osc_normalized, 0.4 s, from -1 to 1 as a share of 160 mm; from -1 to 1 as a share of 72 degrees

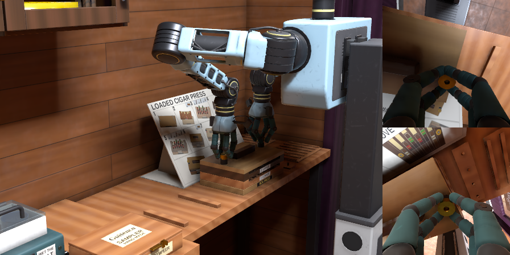R 332 -169 111, 0 0 -100, -44 -90 0, 9, tips 18 -12 132, 19 13 131, -19 12 131, -19 -12 131. L 335 65 108, 0 0 -100, -19 98 0, 0, tips 20 2 126, 19 -7 129, -19 -6 129, -19 9 129. Base. Camera -542 1417 617, 58 -78 -25, -80 -60 -1

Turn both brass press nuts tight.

[-0.002, 0.003, 0.001, 0.000, 0.000, 0.000, 0.84, 0.000, -0.024, -0.005, 0.000, 0.023, 0.004, 0.000, -0.027, 0.002, 0.000, -0.010, -0.005, -0.001, 0.003, 0.000, 0.000, 0.000, 0.000, 0.58, -0.005, 0.018, 0.000, 0.000, -0.023, 0.004, 0.000, -0.021, 0.000, 0.000, 0.021, 0.003, 0.000, 0.000, 0.000]
